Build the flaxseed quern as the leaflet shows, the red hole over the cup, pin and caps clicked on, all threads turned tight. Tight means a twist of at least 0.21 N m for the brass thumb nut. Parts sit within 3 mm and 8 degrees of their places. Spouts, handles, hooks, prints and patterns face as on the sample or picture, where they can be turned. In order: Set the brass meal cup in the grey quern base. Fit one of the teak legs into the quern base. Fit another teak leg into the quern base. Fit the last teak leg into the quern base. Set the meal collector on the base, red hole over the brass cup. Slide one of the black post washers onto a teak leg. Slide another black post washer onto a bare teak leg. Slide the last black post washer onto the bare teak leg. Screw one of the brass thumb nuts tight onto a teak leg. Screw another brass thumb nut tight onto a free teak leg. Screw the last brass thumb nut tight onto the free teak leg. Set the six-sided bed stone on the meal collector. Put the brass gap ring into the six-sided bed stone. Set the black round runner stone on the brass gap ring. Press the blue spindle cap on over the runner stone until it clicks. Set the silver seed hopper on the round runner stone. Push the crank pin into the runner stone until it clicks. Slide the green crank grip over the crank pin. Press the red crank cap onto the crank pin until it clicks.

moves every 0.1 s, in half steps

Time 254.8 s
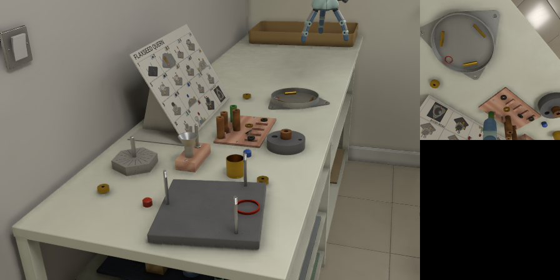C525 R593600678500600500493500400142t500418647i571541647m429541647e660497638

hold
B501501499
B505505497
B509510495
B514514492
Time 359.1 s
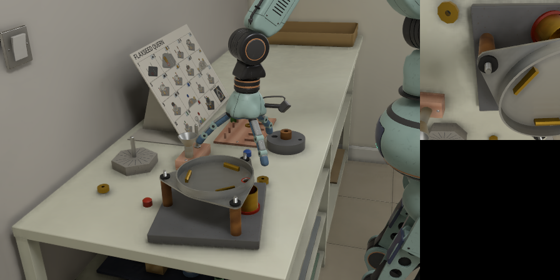C525 R516631519495600497438494422142t500391628i595555629m405555629e575505544

R517514519501490498500t500512509i489493508m511494508
R531530535504482497500t500511509i489493508m511494508
R533548539504476497500t500513509i490494508m510494507
R531560535503472495500t500511508i489494508m508495506
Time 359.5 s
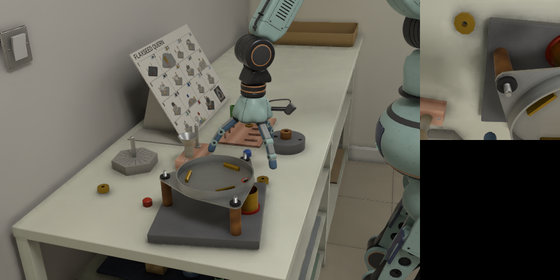C525 R521637525496600498448497415142t500404638i584548637m416549637e574506545

R526566531503472495500t500511507i489494508m511493508
R524566527505472496500t500509506i489494507m510494507
R520552522504480497500t500508504i490495505m510495506
R514536517501490498500t500507502i491495502m509495503
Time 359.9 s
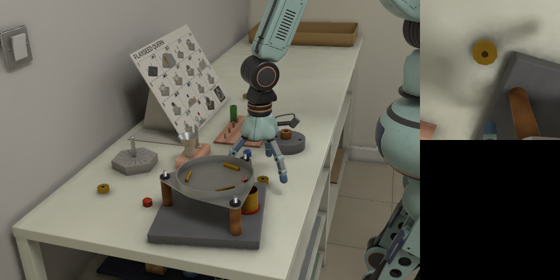C525 R526651531500600500465500406142t500417646i571541646m427542645e568512546

R507516508t500507501i489494501m509495502
R503506502t500505500i490494500m511493500
Rt500505500i490494500m510494500
Rt500509500i490494500m509495500
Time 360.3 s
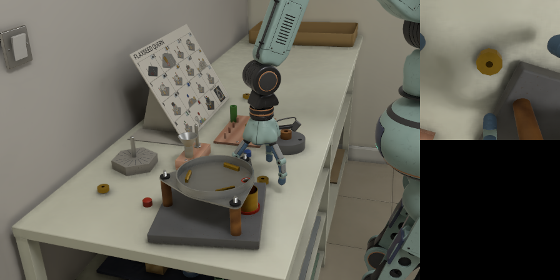C525 R527653532500600500466500406126t500425647i559534647m440534647e567513546

Rt500509500i490494500m510494500
Rt500509500i490494500m510494500
Rt500508500i490494500m510494500
Rt500508500i490494500m510494500
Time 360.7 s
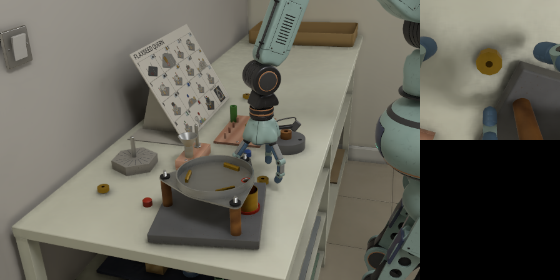C525 R527653532500600500466500406103t500435647i548528647m450529647e567513546

Rt500508500i490494500m510494500
Rt500509500i490494500m510494500
Rt500510500i490494500m510494500
Rt500510500i489494500m511494500
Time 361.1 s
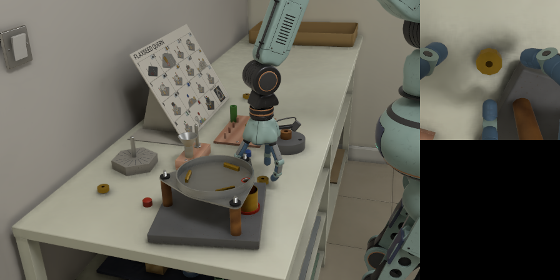C525 R527653532500600500466500406079t500445647i537521647m461522647e567513546

Rt500509500i495497500m511494500
Rt500511500i495497500m505497500
Rt500512500i497498500m504498500
Rt500513500
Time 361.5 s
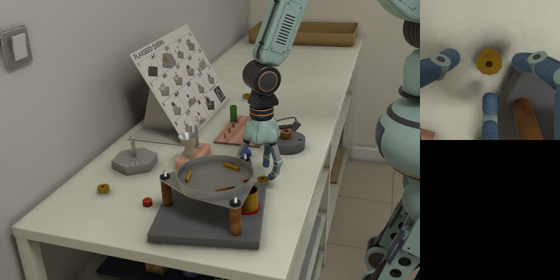C525 R527653532500600500466500406055t500460647i528516647m471516647e567513546

Rt500502499i496497499m505497499
Rt500504498i492495497m508495497
Rt500503499i498499499m502499499
Rt500508499i496498499m504498499
